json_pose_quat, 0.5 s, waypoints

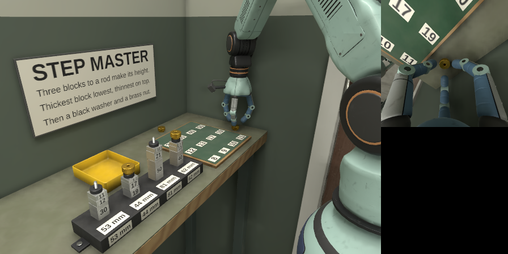R 380 -304 31, 0 1 -100, 26 -97 -1, 36, tips 0 -26 147, 22 13 147, -22 13 147. Base. Camera 12 482 354, 54 -75 -38, -82 -58 -1
{"arm": {"position": [0.380, -0.304, 0.031], "rotation": [0.004, -0.991, -0.130, -0.001], "gripper": 0.036, "thumb": [0.000, -0.026, 0.147], "index": [0.022, 0.013, 0.147], "middle": [-0.022, 0.013, 0.147]}, "base": [0.000, 0.000, 0.000]}

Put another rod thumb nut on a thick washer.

{"arm": {"position": [0.380, -0.304, 0.013], "rotation": [-0.001, -0.992, -0.130, -0.001], "gripper": 0.037}}
